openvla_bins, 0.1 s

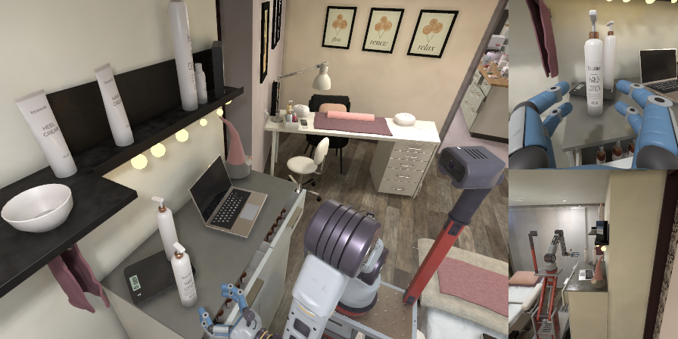R -111 375 745, -79 -35 50, 61 -44 66, 68, tips 19 -42 146, 18 42 146, -18 42 147, -18 -42 146. Base. Camera 1989, 1 -82 -57

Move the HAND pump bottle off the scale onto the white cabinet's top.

done
